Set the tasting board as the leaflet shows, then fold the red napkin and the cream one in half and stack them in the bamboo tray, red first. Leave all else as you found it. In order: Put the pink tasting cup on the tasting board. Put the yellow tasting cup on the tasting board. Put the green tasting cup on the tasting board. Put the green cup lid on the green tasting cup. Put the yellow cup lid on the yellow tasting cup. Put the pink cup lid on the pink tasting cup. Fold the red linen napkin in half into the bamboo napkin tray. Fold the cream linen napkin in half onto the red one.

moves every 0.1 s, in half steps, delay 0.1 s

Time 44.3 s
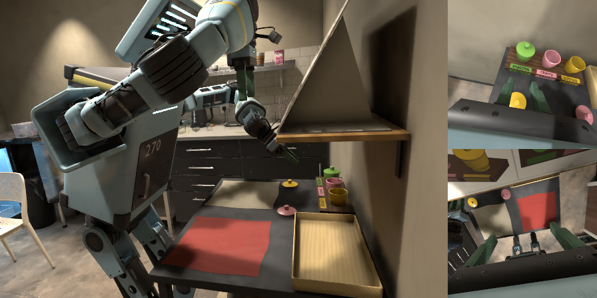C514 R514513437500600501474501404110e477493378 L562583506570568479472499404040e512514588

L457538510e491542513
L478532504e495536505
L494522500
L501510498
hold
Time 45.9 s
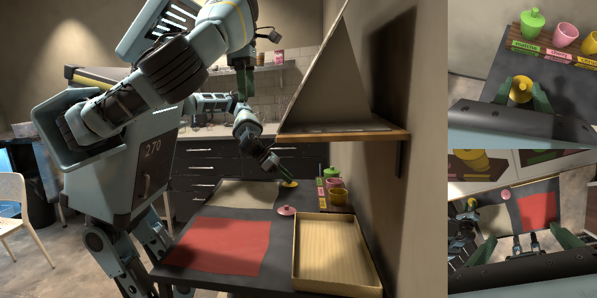C514 R514513437500600501474501404110e477492378 L561601506570568480472500404040e514526584

hold
L500498500500500500467
hold
hold
hold
hold
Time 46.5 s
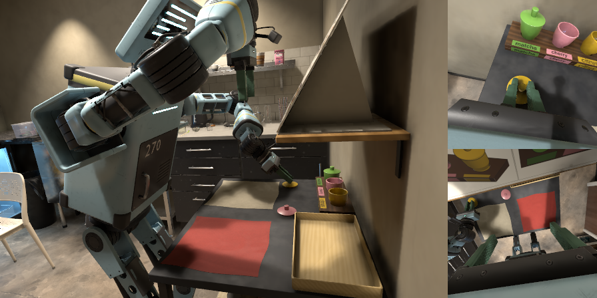C514 R514513437500600501474501404110e477492378 L561601506570568479472500404015e514526584

hold
L500496500
L500474500e501480502
L501448496e499466504
L506430477500502500500e505460495
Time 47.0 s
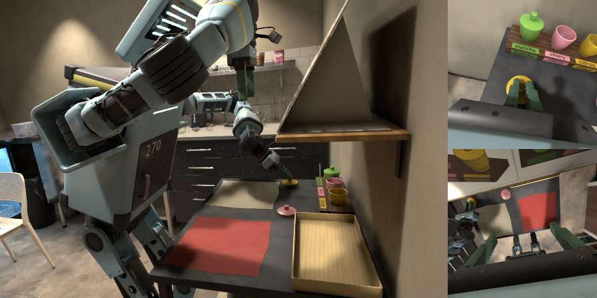C514 R515513437500600501474501404110e477492378 L561596506570568479472500404014e514523585

L514426454e516460475
L521450428502504499500e531472448
L528476407502506499500e540484422
L529490398500508500500e540494412
L529492398499508498500e533498412
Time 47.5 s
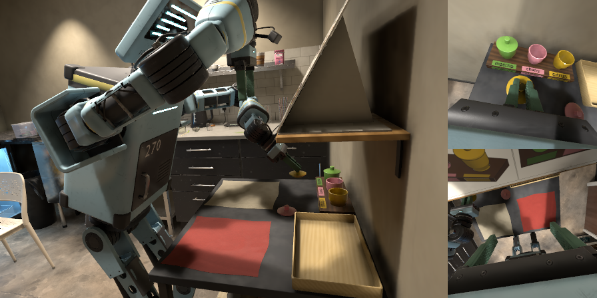C514 R515513437500600501474501404110e477493378 L567584486569568477468501405014e522516569

L529492398499508498500e526500409
L529496398500508500500e520502409
L536494400498506501500e514502411
L542498407498506501500e511506414
L552498425e505508430
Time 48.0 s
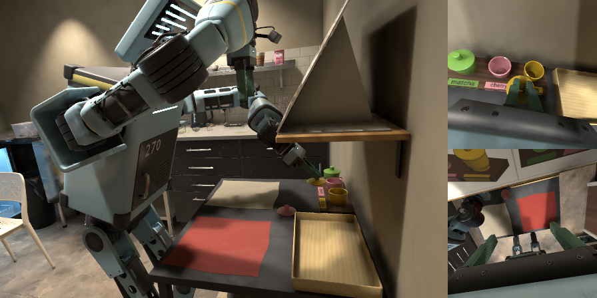C514 R514513437500600501474501404110e477492378 L576583459568568472462500408014e527517545

L555498445499504498500e502510441
L547496468e500504463
L533500484
L520502496
L510504499
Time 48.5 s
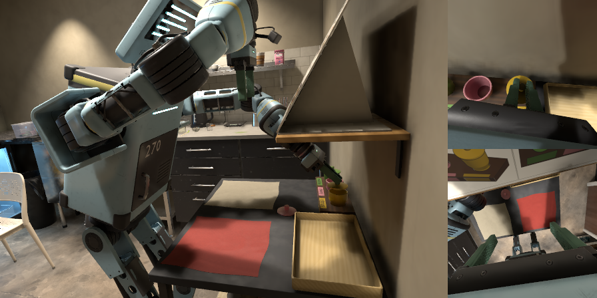C514 R514513437501600500474501404110e477492378 L586582451568568471460500408014e527518535

hold
hold
hold
hold
L499518498
L497528497
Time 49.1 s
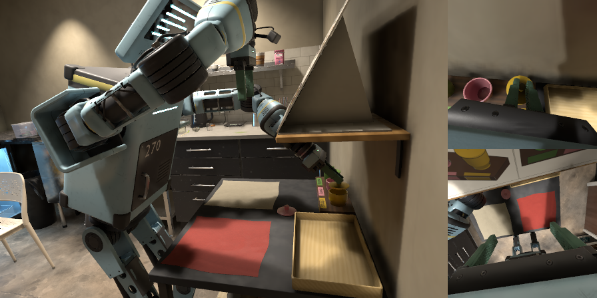C514 R514513437501600500474501404110e477492378 L587583451568567471460500408014e527519535

L495532495
L500518500500500500500
L499512502
hold
hold
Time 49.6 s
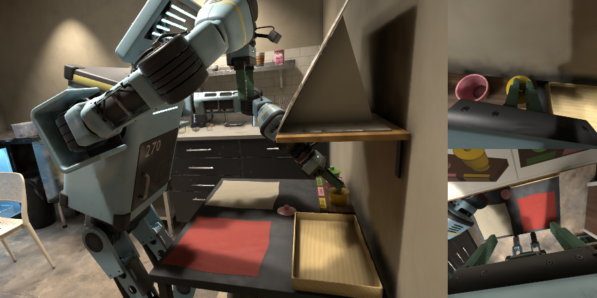C514 R514513437501600501474501404110e477492378 L586587450568567470460500408014e527522534

hold
L499508502501500502519
hold
hold
L502502501
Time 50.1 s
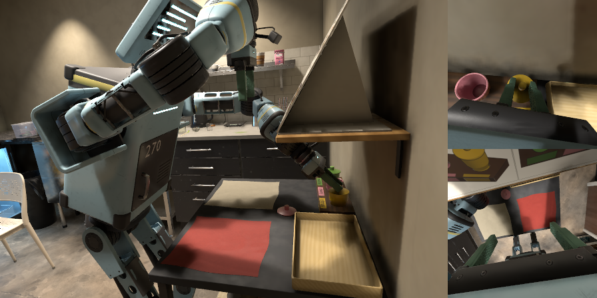C514 R514513437500600501474501404110e478493378 L586588450567568471460500408033e527522535

L499498502
L482486509
L461472515e501472525
L433474519e500472535
L408488522501502502500e499482534
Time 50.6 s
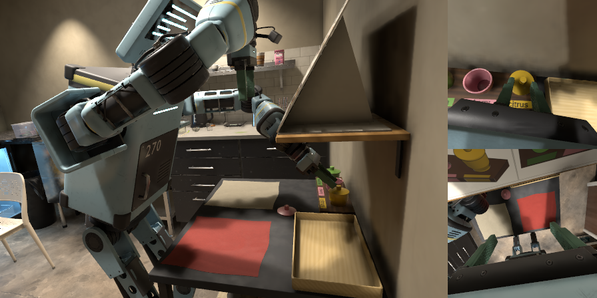C514 R514513437500600501474501404110e477492378 L578584453568568470460500408033e527518540

L396498523e499492532
L396500521e499496525
L396508513502502499500e500504508
L398516506502504501507e501512496
L412522496501506502500e502518485
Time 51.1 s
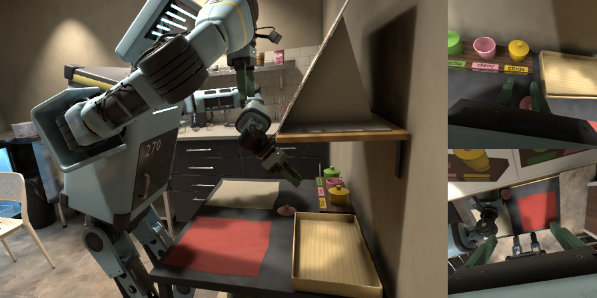C514 R514513437500600501474501404110e477492378 L550585457566568469458500409034e527518544

L430530487501508502500e502522477
L451530483
L473522485500504500500
L489516491
L499510496
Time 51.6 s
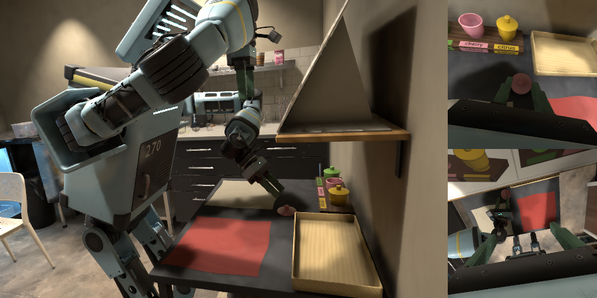C514 R514513437500600501474501404110e477492378 L539591454565569466453500411040e527523539

hold
hold
hold
L509516493
L518530489
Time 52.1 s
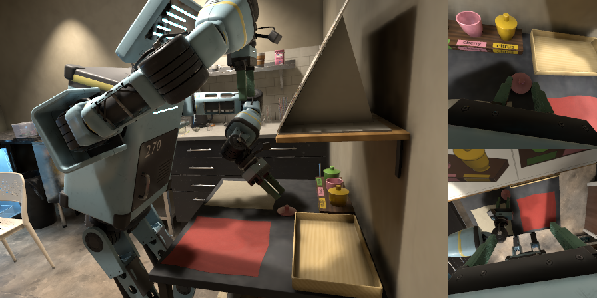C514 R514513437500600501474501404110e477492378 L539593453565569466454500411040e527525539

L521536486
L520532488e497516488
L514528492e497512490
L510520493e498510494
L505514496e499508498
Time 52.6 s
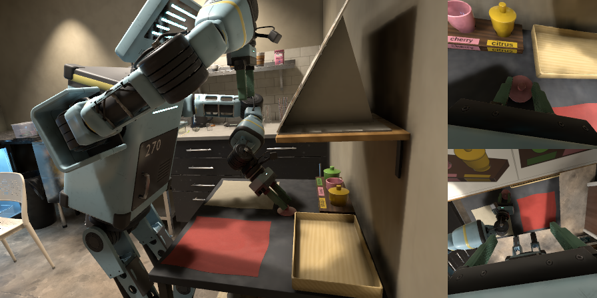C514 R514513437500600501474501404110e477492378 L544601450564569466453500411040e527529536

Le500502500
hold
L499500502500500500467
hold
L500500500
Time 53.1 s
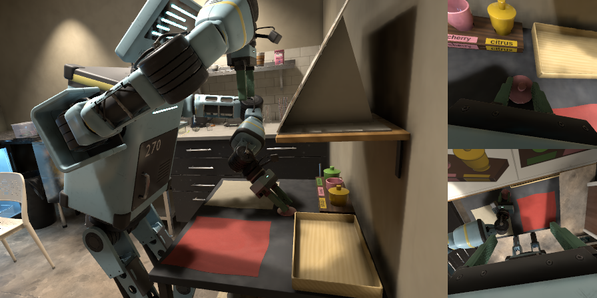C514 R514513437500600501474501404110e477492378 L544601450564569466453500412024e527530536

hold
hold
hold
L500496500
L502472501
L508448508e504462515
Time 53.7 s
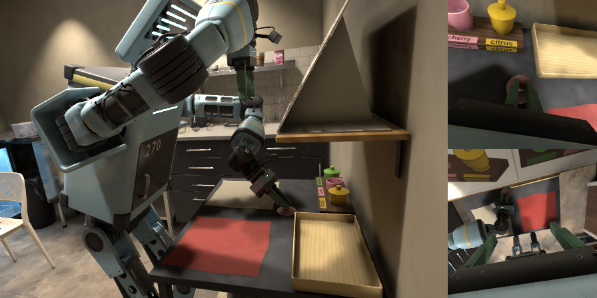C514 R515513437500600501474501404110e477492378 L544599450564569466453500412014e527528536

L529440529500496500500e504452536
L550444552500492500500e502454558
L568456570498490501500e496464574
L574472579498490501500e492474575
L580478577500490500500e489478572
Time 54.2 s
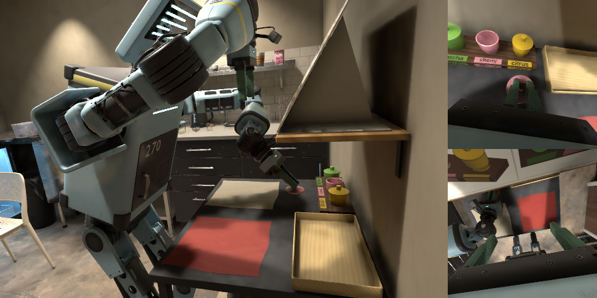C514 R514513437500600501474501404110e477492378 L558586465566568470459499409014e526518552

L584482570502490499500e489484555
L597482548499490498500e492486531
L603488525e499490502
L596494502500496500500
L584496487
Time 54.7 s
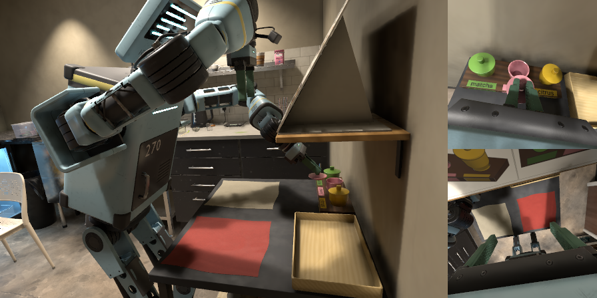C514 R514513437500600501474501404110e477492378 L583582475568568475466500406014e525515557

L560500485
L538500489
L519502493
L505504496
hold
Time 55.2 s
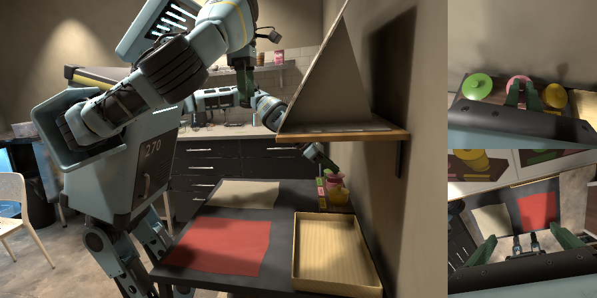C514 R514513437500600501474501404110e477492378 L593583473568568475466500406014e526516552

hold
hold
L498512501
L496522501e501506496
L496524501
L500518500
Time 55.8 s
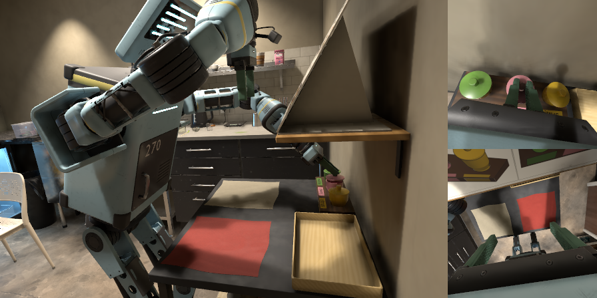C514 R514513437500600501474501404110e477492378 L592586473568568475466500406014e526518552

L501512502
L500504500
hold
hold
L500504500501500502519
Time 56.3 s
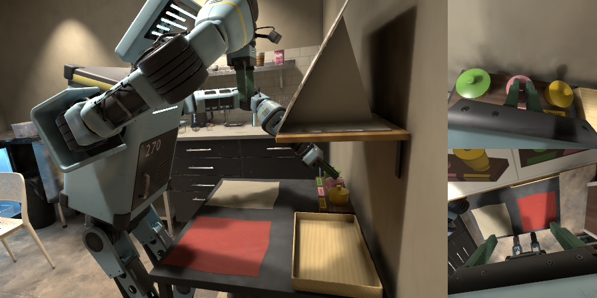C514 R514513437500600501474501404110e477492378 L592587473569568475466500406014e526519551

hold
hold
hold
R495512495500506500500e492500488 L488490503
R487532483500514500500e477490469 L471476508500502500500
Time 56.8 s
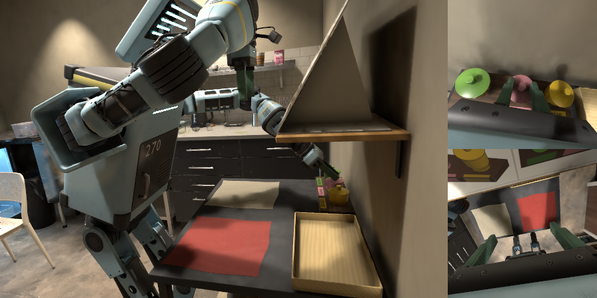C514 R514514437500600501472501404110e477492377 L591587473568569475466500406033e526518552

R478552473500524500460e461488451 L451472503504508501507
R474562466500532500460e453488445 L435482489509516504500
R471568464502538499460e452490447 L423498476512524507500
R473570464502538501460e459504451 L417510471515526508500
R474566466501538502462 L419510469517528508500
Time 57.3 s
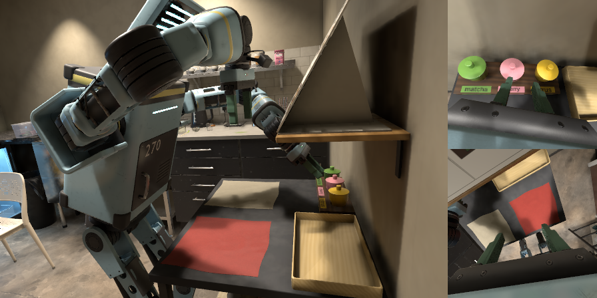C514 R507530428501600501445501416063e466490364 L574584470561573471451506413040e526512555

R474566466500538500500 L419512469517532510500e500478479
R474564466500536500500 L423506470517532510500e499472475
R474564468500536500500 L423508470517532510500e501476473
R475562470501534502500 L424514474517532510500e501484468
R477554471500534500500 L430506474517532508500e500476469
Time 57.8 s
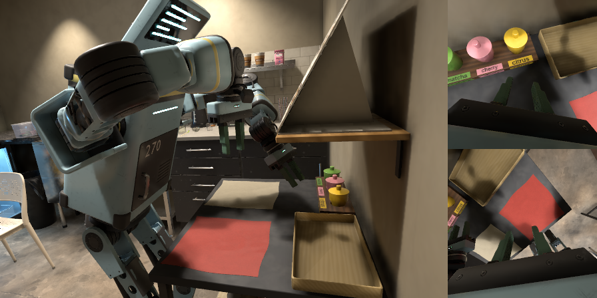C514 R500548419500600501421501439039e458498354 L553587462546583468427514433040e526507548

R477554471500532500500e473534470 L431508476517534510500
R477556471500532500500e476540474 L433510477517534510500
R480552472500532500500 L436508479517532510500
R480552474500530500500 L436508479517532510500
R478552475500530500500 L436508479517532510500
